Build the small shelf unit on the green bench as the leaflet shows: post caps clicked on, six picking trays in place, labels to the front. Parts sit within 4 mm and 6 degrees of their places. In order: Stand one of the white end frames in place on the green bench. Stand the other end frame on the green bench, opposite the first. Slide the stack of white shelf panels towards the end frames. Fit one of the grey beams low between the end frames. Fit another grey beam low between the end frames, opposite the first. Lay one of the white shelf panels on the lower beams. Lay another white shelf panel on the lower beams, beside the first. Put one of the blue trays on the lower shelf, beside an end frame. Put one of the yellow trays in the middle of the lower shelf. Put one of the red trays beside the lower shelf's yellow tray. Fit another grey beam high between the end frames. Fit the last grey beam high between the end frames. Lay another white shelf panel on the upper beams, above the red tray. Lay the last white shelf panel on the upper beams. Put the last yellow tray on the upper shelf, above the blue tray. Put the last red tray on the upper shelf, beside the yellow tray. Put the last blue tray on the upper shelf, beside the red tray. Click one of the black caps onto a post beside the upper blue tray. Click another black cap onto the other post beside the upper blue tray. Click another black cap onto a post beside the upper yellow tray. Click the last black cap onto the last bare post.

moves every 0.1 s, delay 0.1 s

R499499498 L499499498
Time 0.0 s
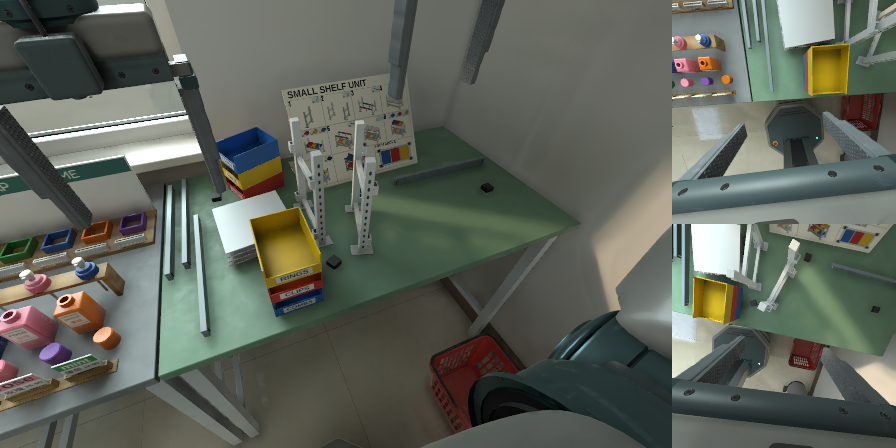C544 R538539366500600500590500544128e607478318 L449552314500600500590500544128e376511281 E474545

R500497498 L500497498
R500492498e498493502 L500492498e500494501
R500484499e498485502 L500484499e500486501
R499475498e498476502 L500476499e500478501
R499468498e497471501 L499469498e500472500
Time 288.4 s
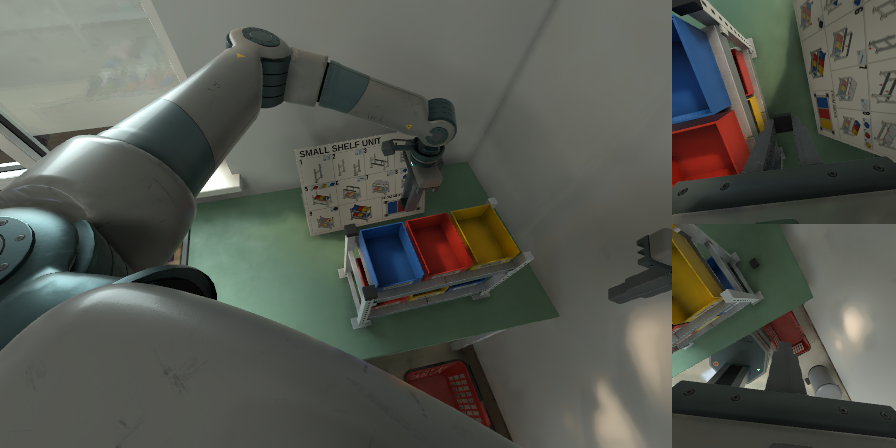C558 R631632294499600500590501456000e662554215 L553654367500600500485500599027e470563369 E527558

L554454495500497500500
L557458495
L561470494500497500500
L565482494501497499500
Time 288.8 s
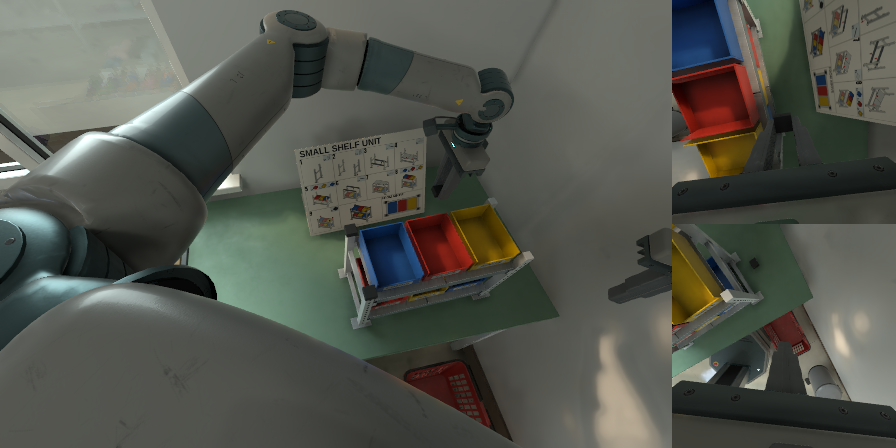C558 R631632294499600500590501456000e662554215 L571641366500600500483500598027e488557364 E527558

L568492493501496499500
L569498494501497499500
L562505494501497499500
L552512495501497499500
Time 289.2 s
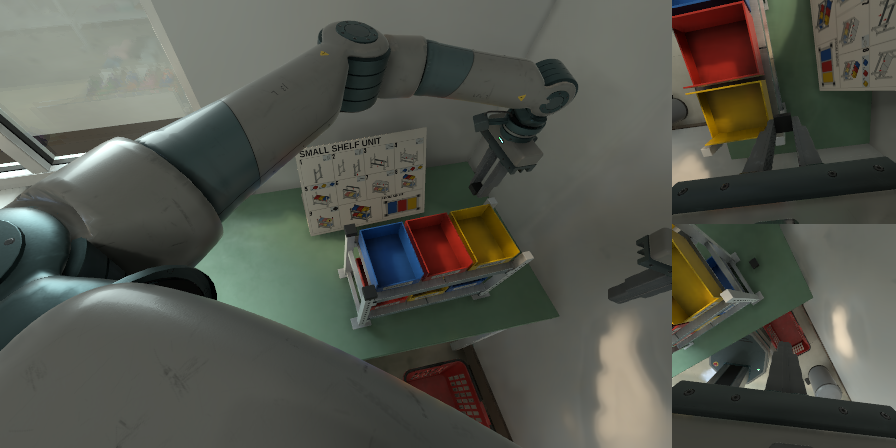C558 R631632294499600500590501456000e662554216 L593639364499600499479501598027e510558352 E527558

L535518496
L518520498
L506516500
hold
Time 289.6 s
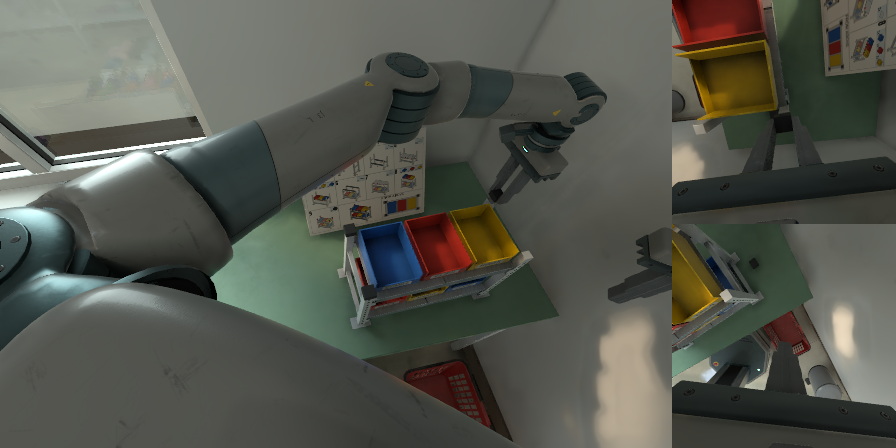C558 R631632295499600500590501456000e661554216 L603645363500600500477500597027e520562343 E527558

hold
hold
L498500498
hold
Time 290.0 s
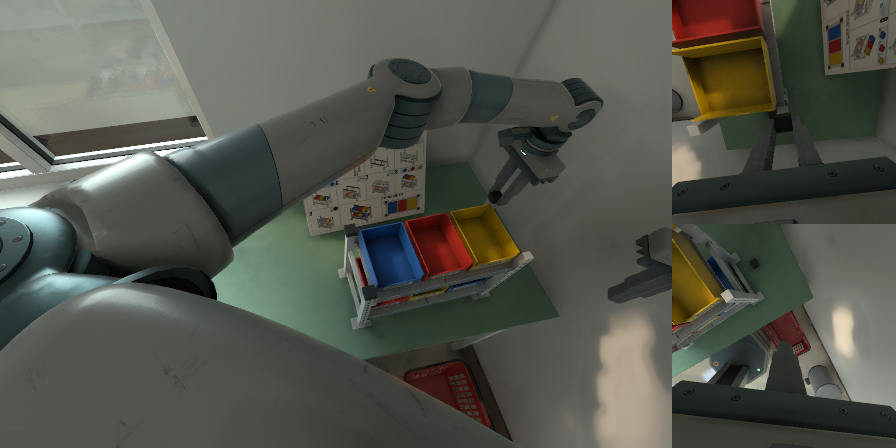C558 R631632295499600500590501456000e662554216 L603646363500600500477500597027e521563342 E527558

hold
L497500499
L497501499
L497503498
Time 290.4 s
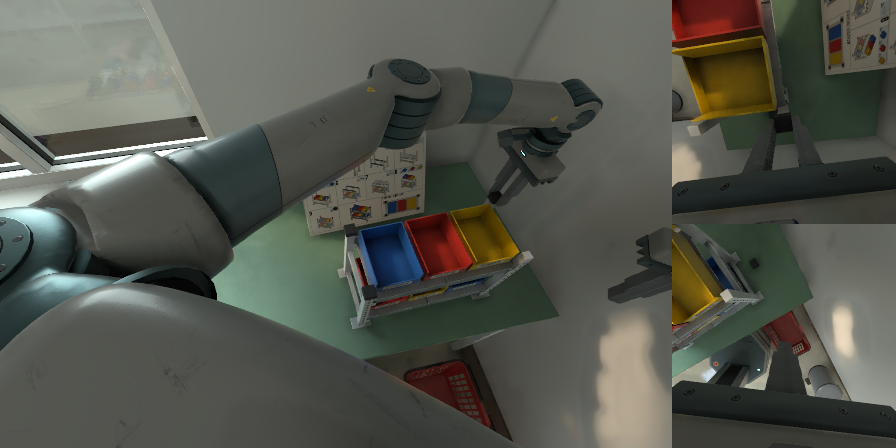C558 R631632295499600500590501456000e662554216 L603647363500600500477500597027e521563342 E527558

L497505498
L497506498
L498507499
L498508499
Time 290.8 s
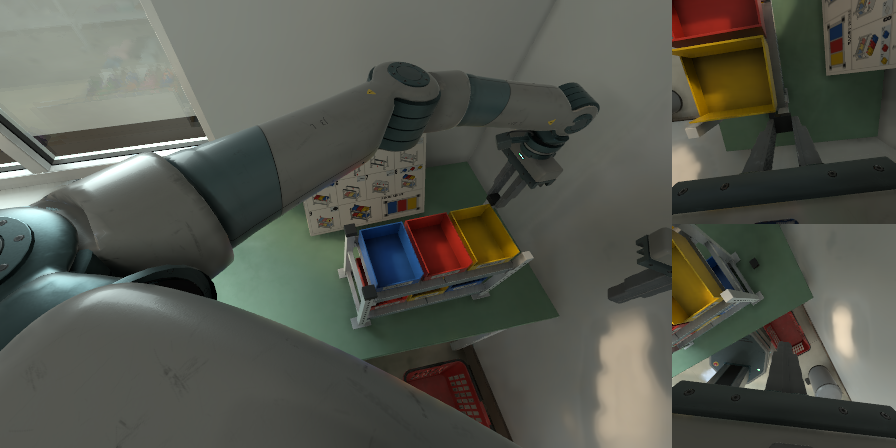C558 R631632295499600500590501456000e662554216 L603648363500600501477500597027e521564342 E527558

L498511499
L498514499
L498515499
hold
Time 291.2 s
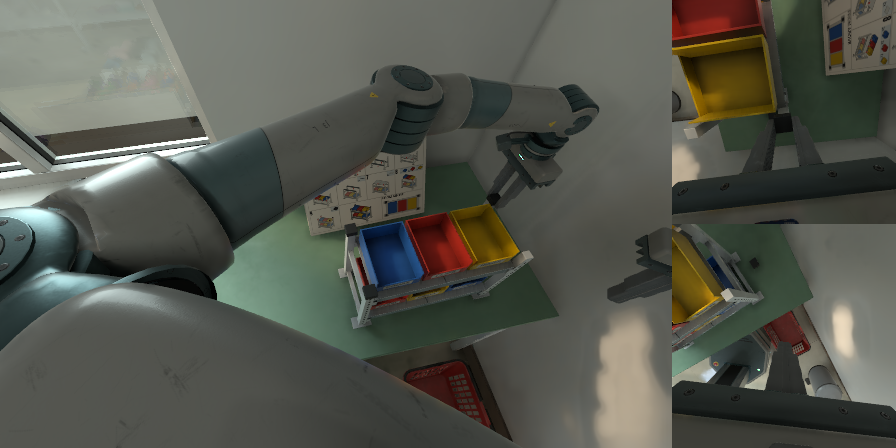C558 R631632295499600500590501456000e662554217 L604650364500600501477499597027e522565341 E527558

L497509499
L497505500
L497504500
L497502500
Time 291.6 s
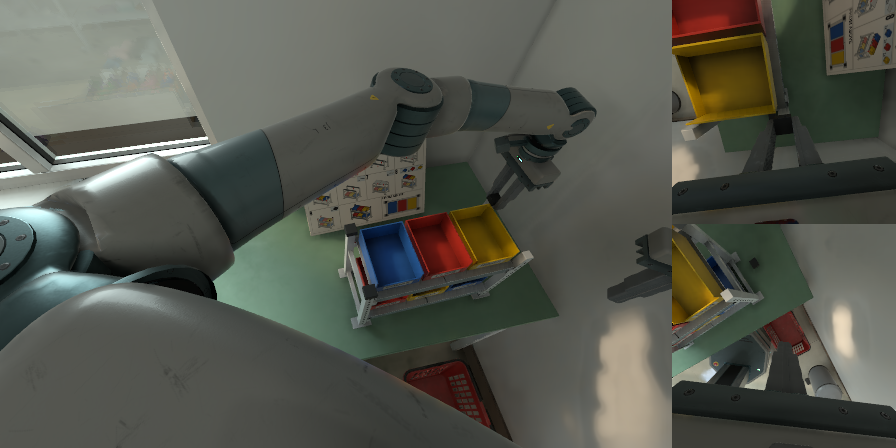C558 R631632295499600500590501456000e662554217 L603650363500600501477499597027e522566341 E527558

L497501500
hold
hold
L498497499
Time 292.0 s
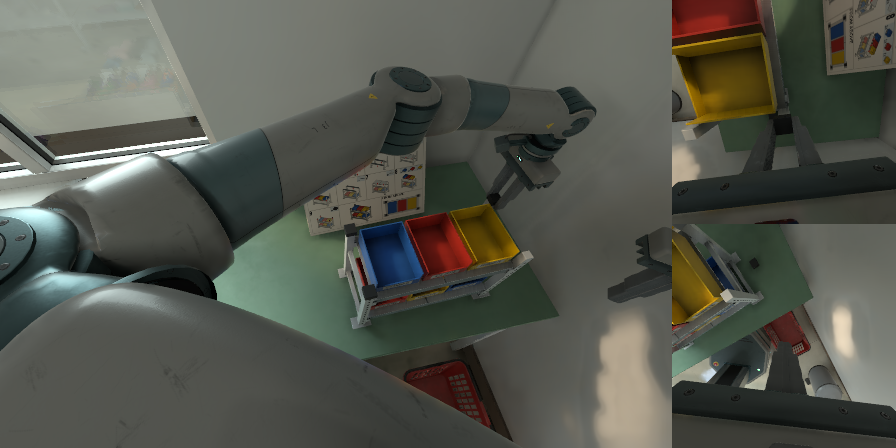C558 R631632295499600500590501456000e662554216 L603650363500600500477500597027e521565342 E527558

L498494498
L498493498
hold
hold
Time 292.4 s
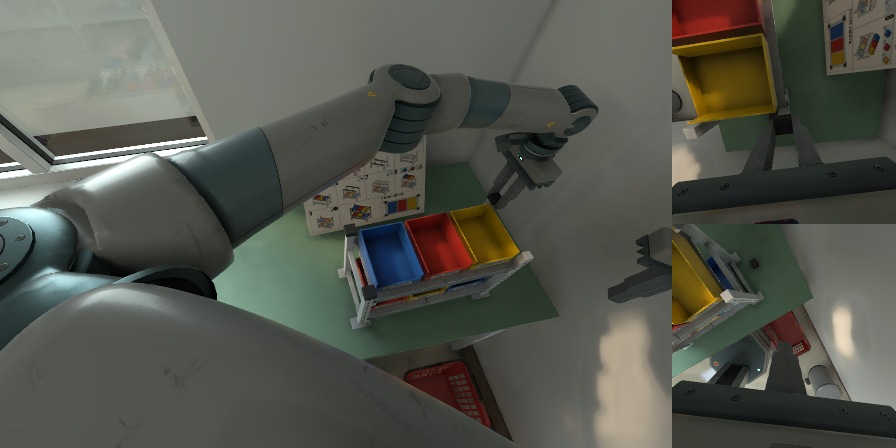C558 R631632295499600500590501456000e662553216 L603649363500600500477500597027e521564342 E527558

hold
hold
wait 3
L497499498
hold
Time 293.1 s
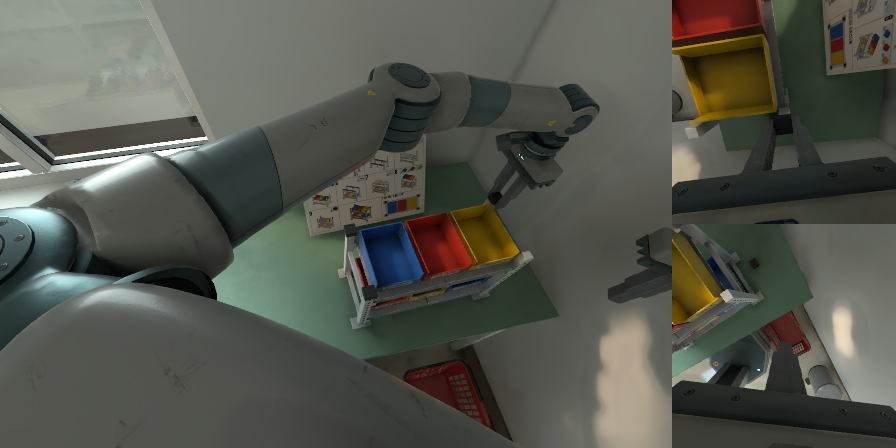C558 R631632295499600500590501456000e662554216 L603648363500600500477500597027e521564342 E527558

hold
hold
L498499500501500497500
L498499501502500493500
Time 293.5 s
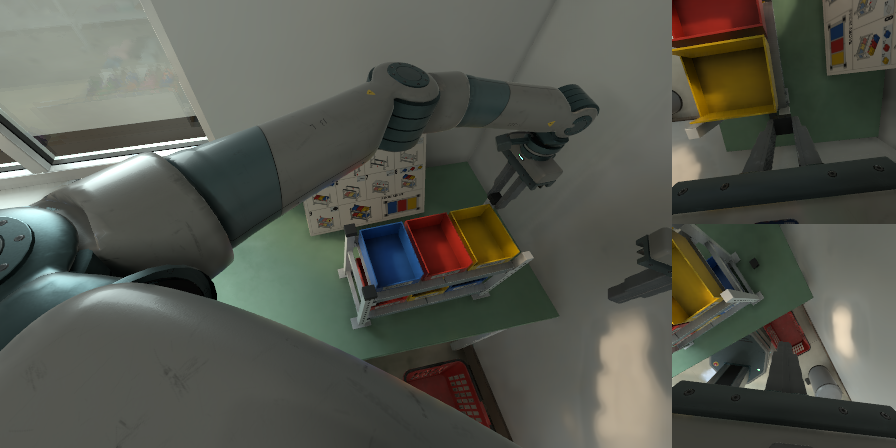C558 R631632295499600500590501456000e662554216 L603649362501600501477500597027e520564343 E527558

L498499502502500490500
L497499502502500489500
L497501501501500490500
L498502500501500492500
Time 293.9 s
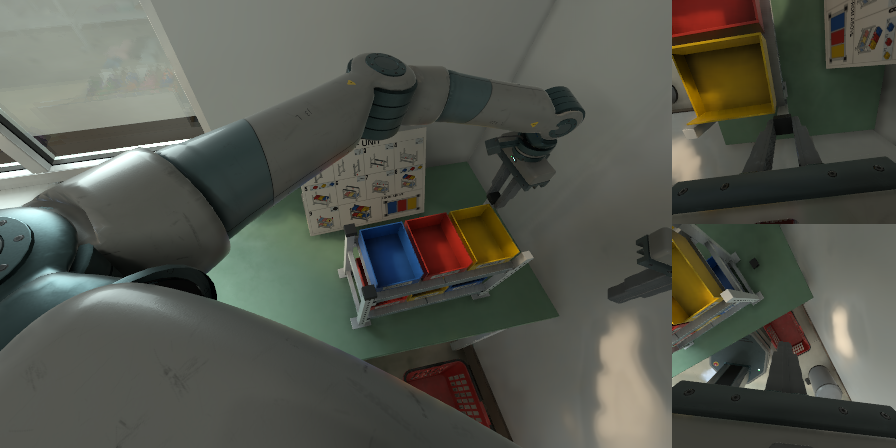C558 R631632295499600500590501456000e662554216 L603649363511599503477499597027e512564350 E527558

L499505499
L499506499
L499508499
L498508499
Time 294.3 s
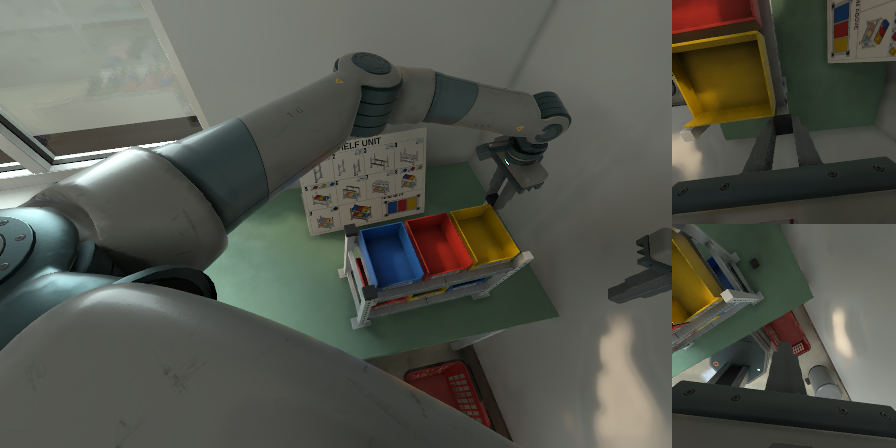C558 R631632295499600500590501456000e662554216 L603651363515599504477500597027e509566351 E527558

L498508499
L498508500
hold
hold
